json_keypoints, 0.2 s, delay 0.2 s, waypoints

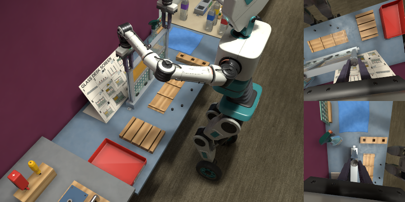R 565 -143 1058, 0 0 -100, -99 14 0, 29. L 567 317 1055, 0 0 -100, 15 99 0, 29. Base. Camera -97 1227 2108, 32 -56 -77, -87 -49 -1
{"right": {"points": [565.5, -143.7, 1177.9, 589.4, -146.6, 1057.8, 540.7, -139.9, 1058.0]}, "left": {"points": [567.4, 316.7, 1175.2, 571.0, 340.8, 1055.1, 563.7, 292.6, 1055.2]}, "base": [0.0, 0.0, 0.000]}

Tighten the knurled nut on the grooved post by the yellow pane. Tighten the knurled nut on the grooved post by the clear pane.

{"right": {"points": [565.1, -144.2, 1176.1, 569.5, -152.2, 1056.0, 558.5, -135.4, 1056.2]}, "left": {"points": [567.5, 317.6, 1175.7, 568.6, 327.4, 1055.7, 566.0, 307.6, 1055.7]}, "base": [0.5, 0.0, 0.000]}
